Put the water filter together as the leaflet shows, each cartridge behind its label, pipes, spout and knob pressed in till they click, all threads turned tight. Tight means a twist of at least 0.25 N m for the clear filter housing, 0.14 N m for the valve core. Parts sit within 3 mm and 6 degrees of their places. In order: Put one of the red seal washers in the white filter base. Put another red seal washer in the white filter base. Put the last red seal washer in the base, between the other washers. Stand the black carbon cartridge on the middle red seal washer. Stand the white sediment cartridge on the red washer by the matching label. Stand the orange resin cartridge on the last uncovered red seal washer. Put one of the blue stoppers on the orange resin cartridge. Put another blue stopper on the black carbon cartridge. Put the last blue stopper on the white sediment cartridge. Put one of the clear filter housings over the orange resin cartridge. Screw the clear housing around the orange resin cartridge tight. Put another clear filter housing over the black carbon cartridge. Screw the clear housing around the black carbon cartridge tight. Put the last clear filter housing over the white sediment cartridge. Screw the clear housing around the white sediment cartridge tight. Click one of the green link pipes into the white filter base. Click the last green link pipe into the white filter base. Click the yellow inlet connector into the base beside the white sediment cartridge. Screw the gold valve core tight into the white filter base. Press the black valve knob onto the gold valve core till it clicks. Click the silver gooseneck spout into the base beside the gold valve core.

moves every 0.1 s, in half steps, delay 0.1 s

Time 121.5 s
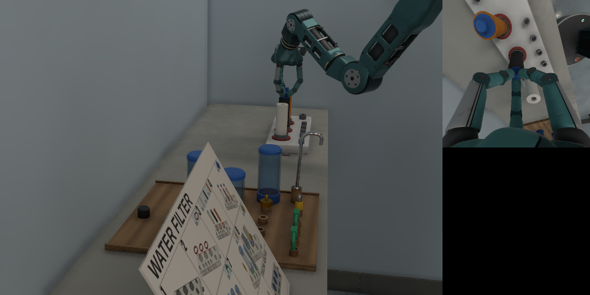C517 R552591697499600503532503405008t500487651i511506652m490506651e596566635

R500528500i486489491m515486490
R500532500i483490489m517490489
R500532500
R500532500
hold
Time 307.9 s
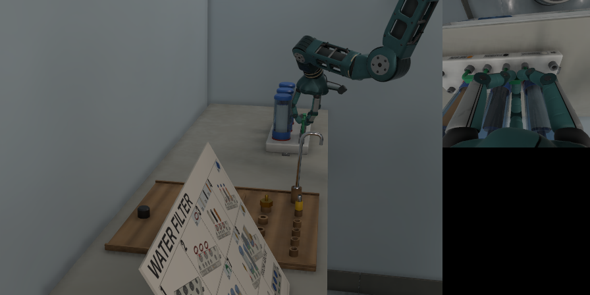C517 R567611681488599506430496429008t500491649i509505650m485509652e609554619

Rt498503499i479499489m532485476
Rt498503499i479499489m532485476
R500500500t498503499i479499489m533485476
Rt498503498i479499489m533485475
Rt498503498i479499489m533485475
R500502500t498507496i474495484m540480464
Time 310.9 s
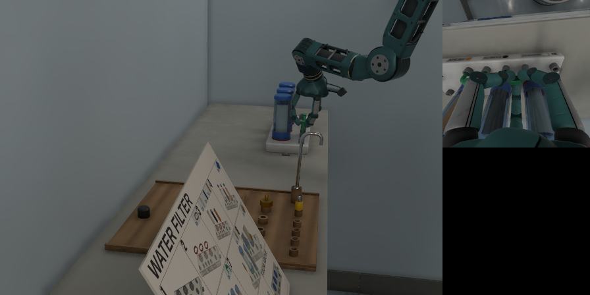C517 R568613681488599506429496430013t500489646i510506648m482511651e608554619

R501474498500498500500t500501500
R513460490500490500500
R529456475500480500500t500491506i507504504m500500502
R543460448501464498500t500491505i504502503m501499500
R549466421501452498500t500501500i493496497m512493494
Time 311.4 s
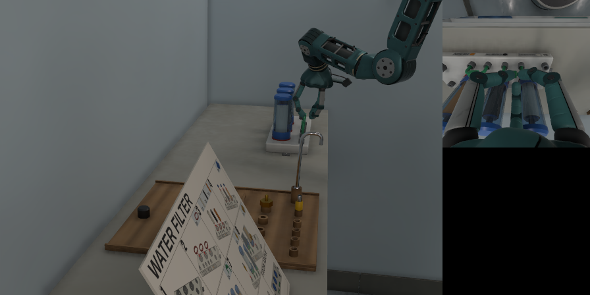C517 R571604678487599505437496422018t500485650i513508650m482511652e612555616

R530468398503446500500t500498501i501501501m501499500
R503470386504446498500t500506498i493496496m508495496
R479472384504452495500t500495503i507504504m495503504
R462472386504458495500
R452472388503460497500
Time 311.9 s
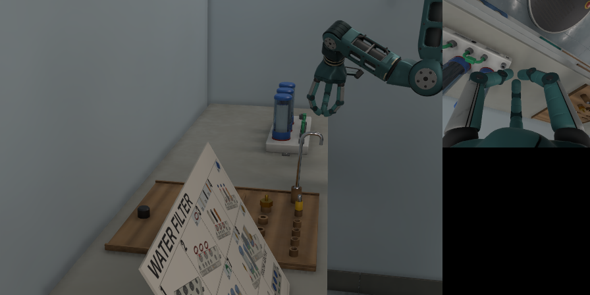C517 R574595650488599503478501402014t500484651i512507650m487508650e629558598

R451472390503460497500
R451470390503460497500
R450470388501458498500
R451468387501456498500
R455468385501454498500
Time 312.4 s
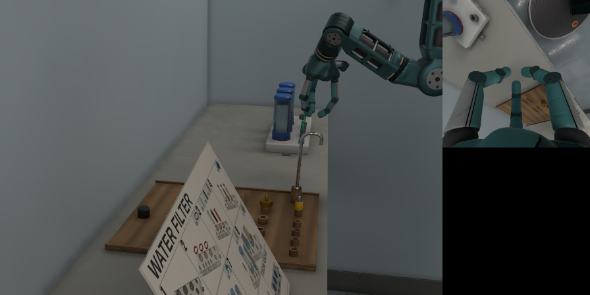C517 R562587620490599503516505401022t500480653i516509653m483510653e631558599

R461468384501452498500
R463468384501454498500
R465470383503456500500
R467474380503460497500
R467478377503464497500
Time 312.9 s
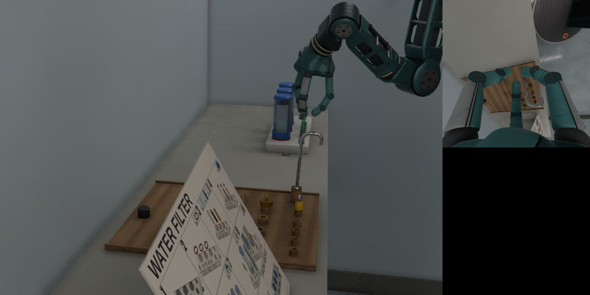C517 R552579590490599503555508417022t500480653i516509653m483510653e620558596

R467482377503466497500
R469490378502464494500
R470500379502462494500
R474526387501458493500
R479552400499454492500
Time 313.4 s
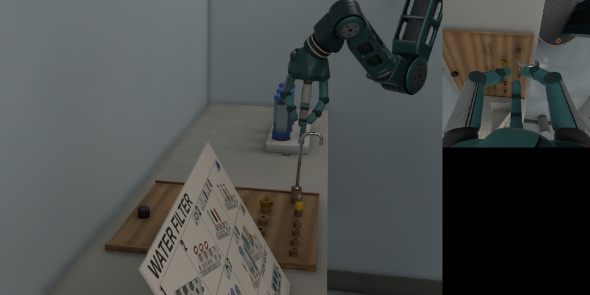C517 R544576558494600504580507441022t500480653i516509653m483510653e606554582

R487584427496452492500
R497604456495454493500
R504608483494464495500
R505598497494474498500
R503578503496484499500
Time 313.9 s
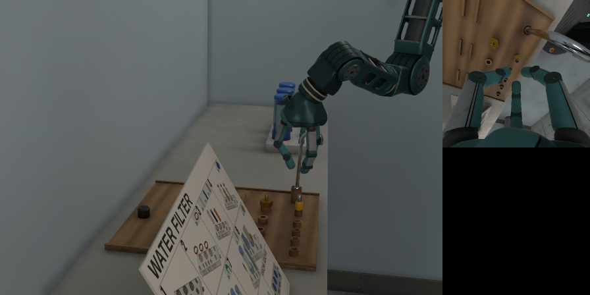C517 R543600544500600502597500476022t500480653i516509653m483510653e608554581

R502556504497492500500
R500532503
R502516501
hold
hold
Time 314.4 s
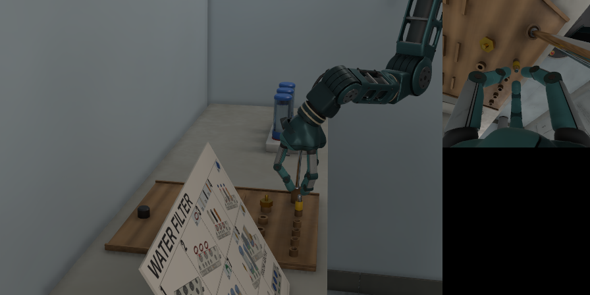C517 R543611544500600500598500481022t500480653i516509653m483510653e610555584

hold
R499512502
R500522503
R500528503
R500526500
R500520500
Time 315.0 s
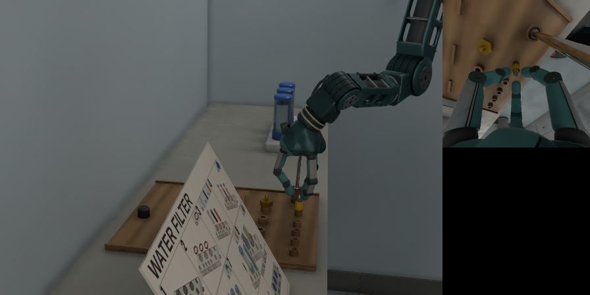C517 R543615544500600500598500481022t500480653i516509653m483510653e610555584

R500510500
R500504500
hold
hold
Rt500503500i497498500m503498500
Rt500505500i495497500m505497500
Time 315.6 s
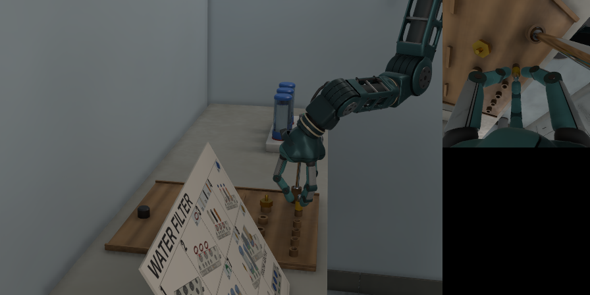C517 R543617544500600500598500481022t500480653i516509653m483510653e610555584

Rt500505500
Rt500505500i495497500m505497500
Rt500505500i495497500m505497500
Rt500505500i495497500m505497500
Rt500503498i495497497m505497497
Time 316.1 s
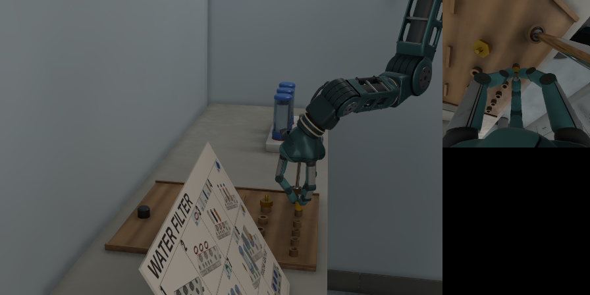C517 R543617544500600500598500481009t500487653i511506653m489506653e610555584

Rt500505496i492495494m508495494
hold
Ri493496496m507496496
Rt500505498m506496497
Ri494496497
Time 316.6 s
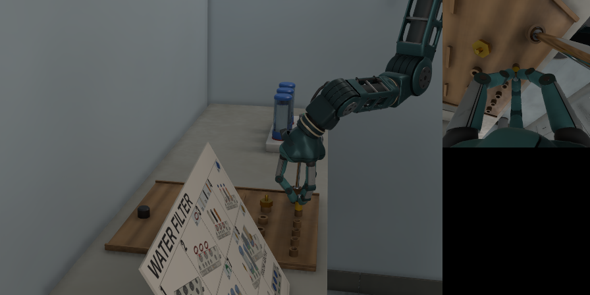C517 R543617544500600500598500481006t500487652i509505652m490506652e610555584

hold
R500500500
hold
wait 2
R500488500
R497474500
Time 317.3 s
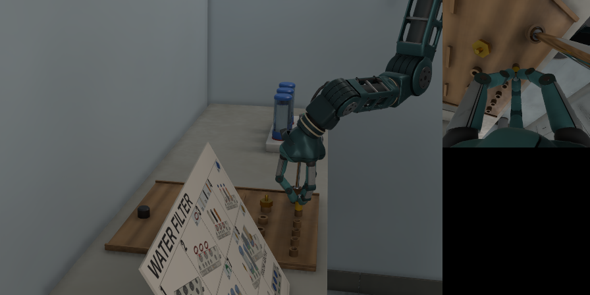C517 R543617544500600500598500481007t500487652i510506652m490506652e610555584

R482460503501506498500
R461452509503514497500
R436452525504526495500
R420458543504538495500
R433468575504546495500
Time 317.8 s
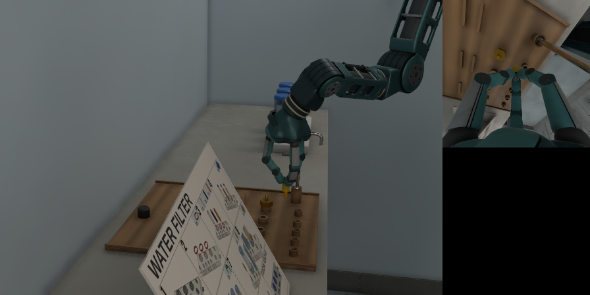C517 R533606548503600502594498467007t500488652i510506652m490506652e604553581

R463478602503548497500
R500488617503544500500
R526496620503540503500
R538500617502538504500
R539500616502536504500
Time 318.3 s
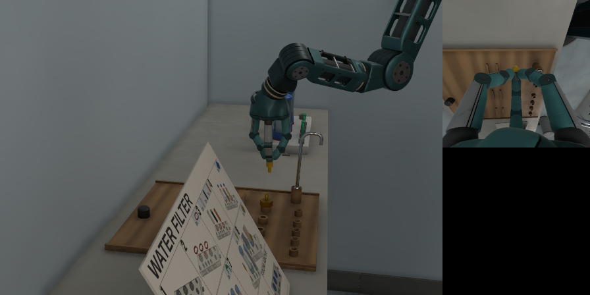C517 R530602576504600502574498432007t500488652i510506652m490506652e599553587

R541502614502538501500
R541502614502540501500
R542500615502540501500
R542500615502540501500
R545502615502540501500
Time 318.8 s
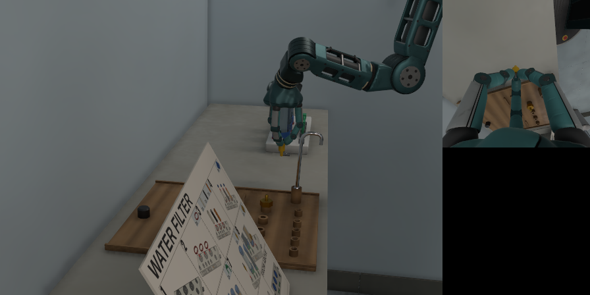C517 R541602607502600500545499411007t500488652i510506652m490506652e611557597

R543504614502538501500
R543502614502538501500
R542502615502538501500i494495496m506495496
R541500614502538501500i494495496m506495496
R540500611502538501500i494495496m506495496
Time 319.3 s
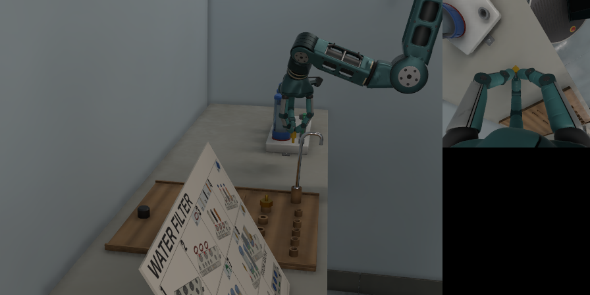C517 R553603637501600499510499400006t500488652i510506652m490506652e616558602

R538502602502534501500i494495497m506495497
R533504589503530500500i495495497m506495497
R522510565503522500500i495495497m506495497
R512516541500514500500i494495496m506495496
R508516519500508500500i494495496m506495496
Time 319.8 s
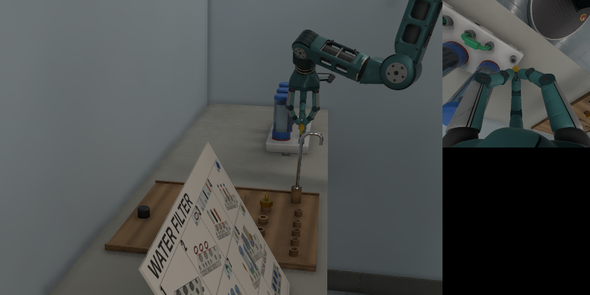C517 R561604660500600499483499401006t500488652i510506652m490506653e614557608

R501508506i494495496m506495496
Ri495495496m505495496
R498500499i495495497m505495497
Ri495495497m505495497
Ri495495497m505495497
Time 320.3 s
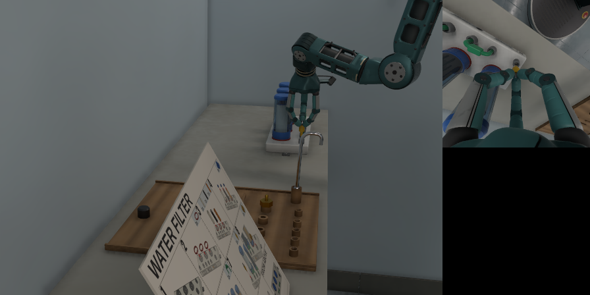C517 R561606662499600500481499402007t500488652i510506652m490506652e613557609

R500502500i495495497m506495497
R502504501i495495497m506495497
R503504500i495495497m506495497
R503506500i495495496m505495496
R501510498i495495497m505495496
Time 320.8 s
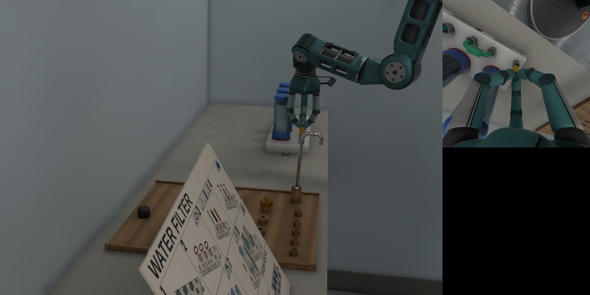C517 R562607662500600500481499402007t500488652i510506652m490506653e613557609

R500512500i495495497m505495496
R500514500i495495497m505495497
R500514500i495495497m505495497
R500512500i495495497m505495497
R500508500i495495497m505495497
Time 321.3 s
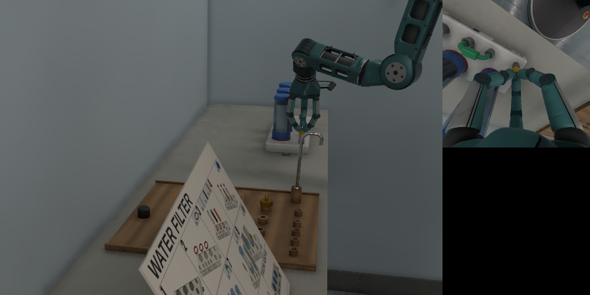C517 R562610662500600499481499402007t500488652i510506652m490506652e614557608

R500506500499500502500i495495497m505495497
Ri495495497m505495497
Ri495495497m505495497
Ri495495497m505495497
Ri495495497m505495497
Ri495495497m505495497
R500504500i495495497m505495497
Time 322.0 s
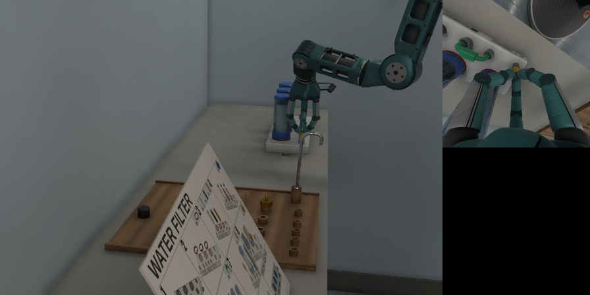C517 R562611662499600499481499402007t500488652i510506652m490506652e614557608

R500508500t500506497i495495497m505495496
R500512500i495495497m505495496
R500518500i495495497m505495497
R500522500i495495497m505495497
R500526500t500504498m507496497
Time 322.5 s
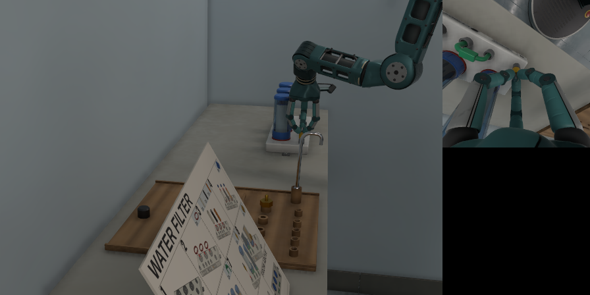C517 R562612662498600500481499402006t500488651i509505652m490506651e614557609

R501528498
hold
R500526500
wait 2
R500520500
R500514500t500503499i495497498m505497498
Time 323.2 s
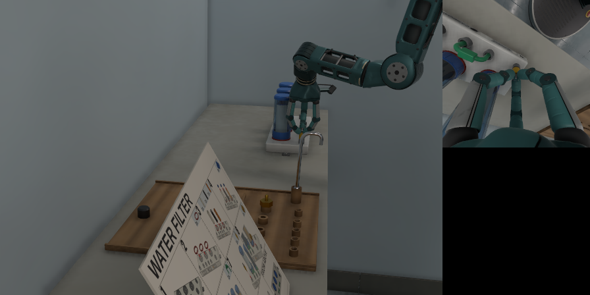C517 R562612662498600500481499402006t500488651i510506651m490506651e614557609

R500506500t500501499i498499499m502499499
R500500500t500499500i501500500m499500500
R502498501t500499500i501501500m499501500
R502496501t500498500i502501500m498501500
Rt500498500i502501500m498501500
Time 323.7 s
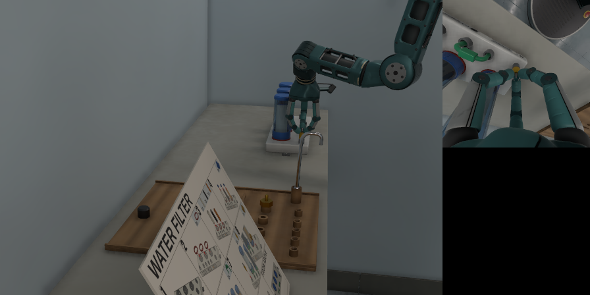C517 R562612662499600499481499402009t500487651i511506652m489506652e614557608

R500498500t500498500i502501500m498501500
Ri502501500m498501500
Rt500498500i503502500m497502500
Rt500497501i503502501
Rm498501501
R500498500
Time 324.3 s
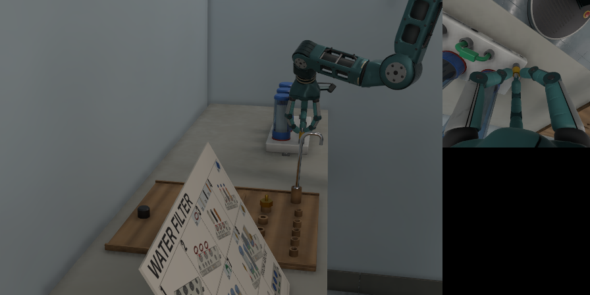C517 R562611662499600499481499402018t500483652i515509652m485509652e614557609

R500488500
R500476497500498500500m499500500
R494464485500494500500
R488458464501490498500t500497500i503502500m497502500
R477466434501484498500t500491500i508504500m493504500
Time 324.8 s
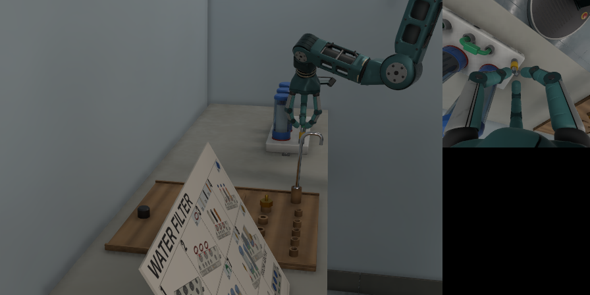C517 R561605660499600499483499401020t500482652i516509652m484509652e614557608

R467480408500478500500m493504500
R459494393500472500500
R455502388500470500500
R451508387498470499500
R448510390498470499500
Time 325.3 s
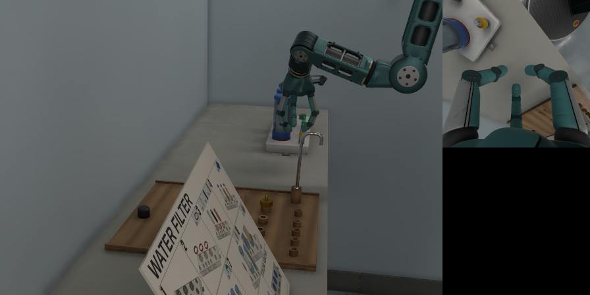C517 R551602634500600501506501400037t500473652i523513652m477513652e616558602

R448510390498472499500
R450512388498472499500
R451510387497470500500
R451510387497470500500
R450510388498470499500
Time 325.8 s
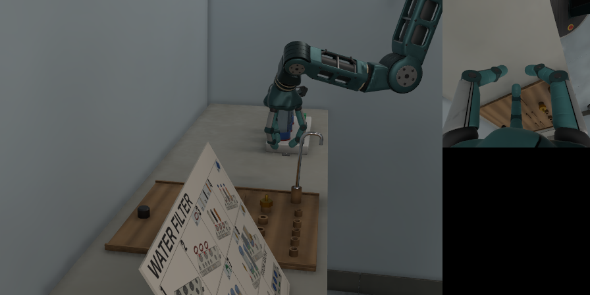C517 R538605604501600501533500406037t500473652i523513652m477514652e609556597

R447510391498470499500
R444510392498472499500
R447510391497472500500
R458508387499470502500
R475510389499470502500
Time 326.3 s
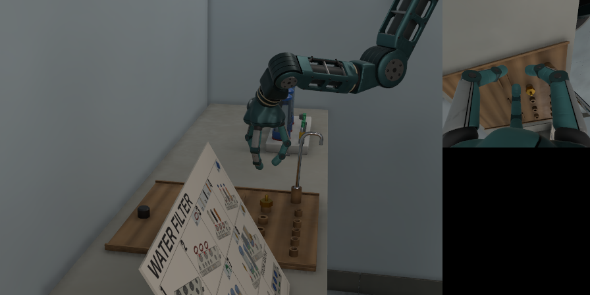C517 R524608574502600501557499418037t500473652i523513652m477514652e595551586

R496510398499470502500
R513512412497472503500
R518516437497480503500
R516520462499488502500
R507518482499494502500
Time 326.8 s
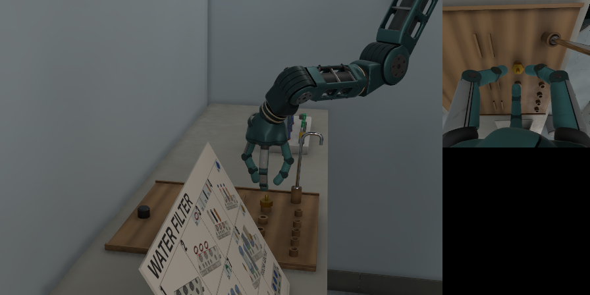C517 R525611551501600501575500434037t500473652i523513652m477514652e592547576

R501512496
hold
hold
hold
R500502503
R500506503
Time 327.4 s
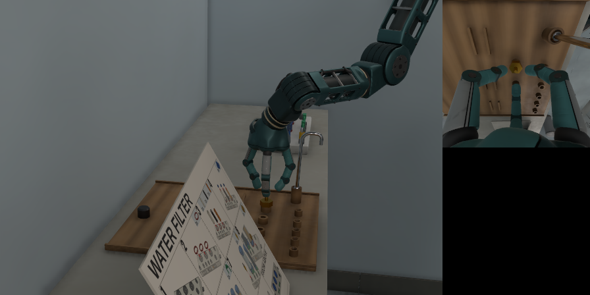C517 R525613550500600500576500435037t500473652i523513652m477514652e593547575

R500510503
R500512500
R500520500
R500526500
R500528500
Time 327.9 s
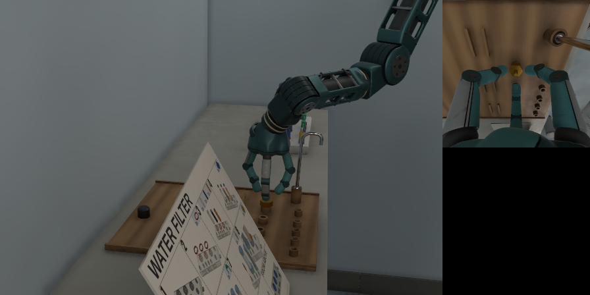C517 R525617550500600500576500435037t500473652i523513652m477514652e592547575

R500524500t500502500i498499500m502499500
R500518500t500504500i496498500m504498500
R500510500t500504500i496498500m504498500
Rt500504500i496498500m504498500
Rt500504500i496498500m504498500
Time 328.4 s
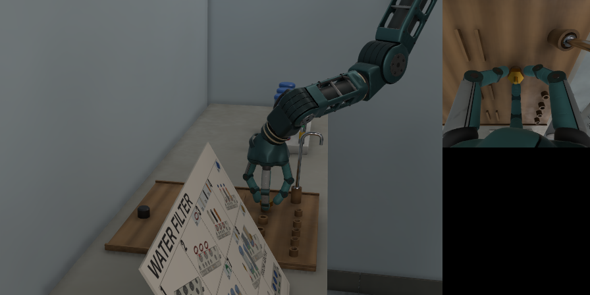C517 R525622550500600500576500435031t500476652i521512652m479512652e591546574

Rt500504500i496498500m504498500
Rt500504500i496497500m504497500
Rt500499500i498499500m501500500
Rt500504498i494496497m506496497
R502498501t500510495i488493493m513493493
R500488500t500514494i484491490m517490490
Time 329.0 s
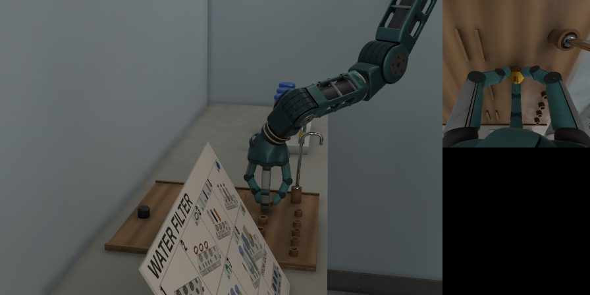C517 R525622550500600500576500435022t500480652i516509653m483510653e591546574

R499472504498502499500
R495458525498504499500i485491492
R490448549501508498500
R486446579501514498500
R487450601501518498500
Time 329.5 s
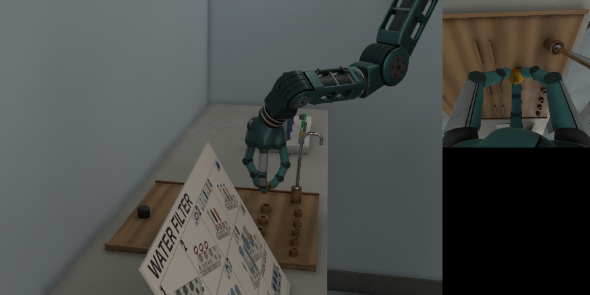C517 R524612557501600500573500431020t500481652i516509652m484509652e593548578

R494454614500518497500
R504454620501518498500
R517456621501520498500
R528456619501520498500
R537456616502518501500
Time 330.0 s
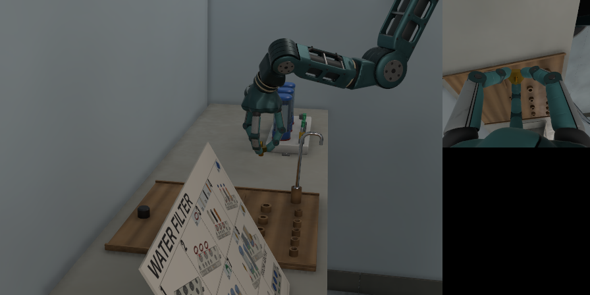C517 R525600588502600499559498420020t500481652i516509652m484509652e597552590

R543456614502518501500
R546456614503518500500
R546456614503518500500
R545456612500518500500
R541456614500518500500
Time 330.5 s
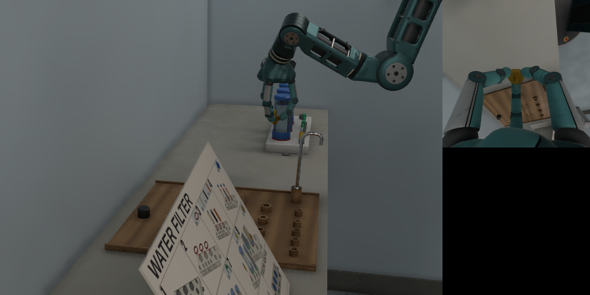C517 R537588619501600500545499411020t500481652i516509652m484509652e605555600

R537454616503520500500
R534454616503520500500
R532454618501520498500
R532456618501518498500
R534456616501518498500
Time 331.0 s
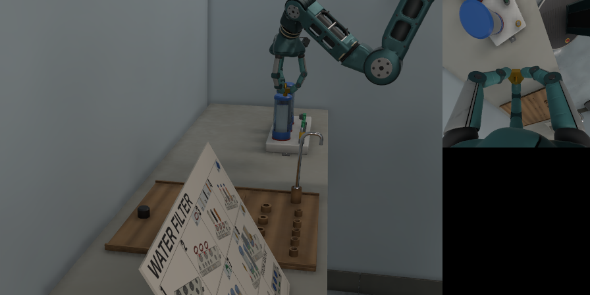C517 R547576650501600499528499404020t500481652i516509652m484509652e603554609

R534454616503520500500
R537454616503520500500
R539454616503520500500
R538454614500518500500
R538454614500518500500
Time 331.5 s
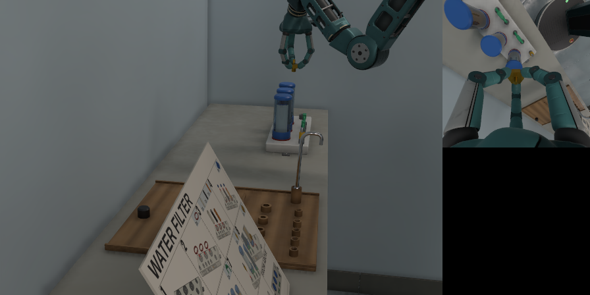C517 R556564681501600500511500401020t500481652i516509652m484509652e597548627

R539454616503520500500
R537454616503520500500
R537454616502520501500
R536454613502518501500m515490492
R534458603503516500500
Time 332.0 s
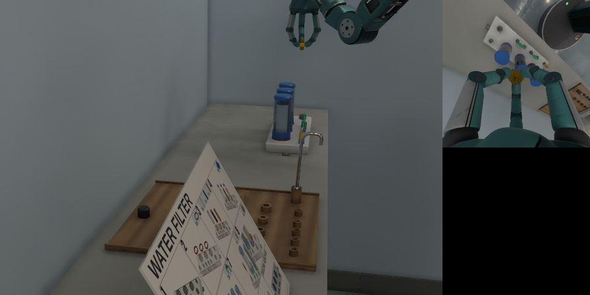C517 R567552713501600499493499400020t500481652i516509652m484509652e594534648

R527462593503516500500
R519470571503512500500
R515478548502508501500
R508488528502506501500
R504494514m515490491
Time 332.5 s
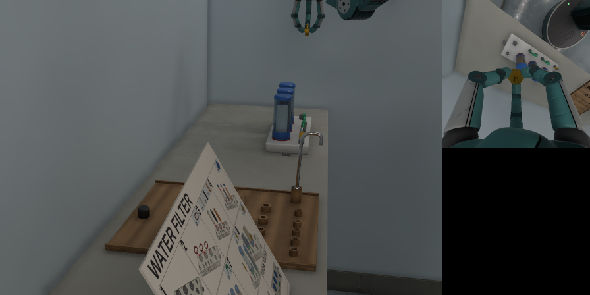C517 R573544732500600500482500402020t500481652i516509652m484509652e595519663

Ri486491492m515490491
Ri486491492m515490491
Ri486491492m515490492
Ri486491492m515490492
Ri486491492m515490492
Ri486491492m515490491
Ri486491492m515490491
Ri486491492m515490491
Ri486491492m515490491
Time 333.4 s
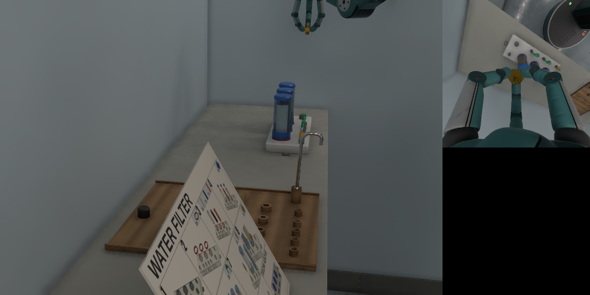C517 R573544733500600500481500402020t500481652i516509652m484509652e595518664

Ri486491492m515490492
Ri486491492m515490492
Ri486491492m515490492
R498502499i486491492m515490491
R498508499i486491492m515490491e498506499
R500516497i486491492m515490491e500516500
R501524498i486491492m515490492e499526502
R500532500i486491492m515490492e499534502
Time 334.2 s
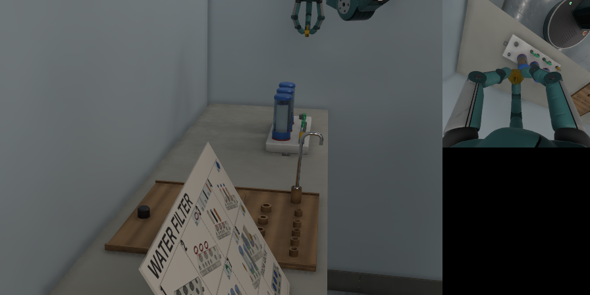C517 R573546733500600500481500402020t500481652i516509652m484509652e595520664

R500542500i486491492m515490492e499540502
R500550500i486491492m515490491e501544498
R500548500i486491492m515489491e501542498
R500540500i486491492m515489491e500538500
R500536500i486491492m515489491e499538502
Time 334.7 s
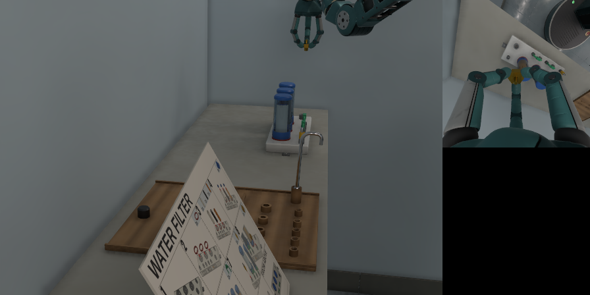C517 R573558733500600500481500402020t500481652i516509652m484509652e596531664

R500538500i486491492m514489491e499540502
R500540500i486491492m514489491e499540502
R500538500i486491492m514489492e499540502
R500540500i486491492m514489492e499542502
R500542500i486491492m514489492e499542502
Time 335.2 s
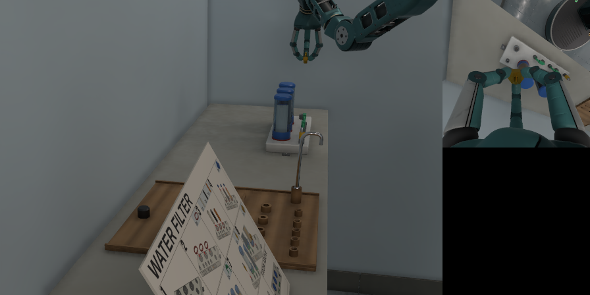C517 R573569733500600500481500402020t500481652i516509652m484509652e596541664

R500542500i486491492m514489492e500542500
R500542500i486490492m514489492e500542500
R501540498i486490492m514489491e500542500
R501542498i486490492m514489491e500542500
R500540500i486490492m514489492e500540500
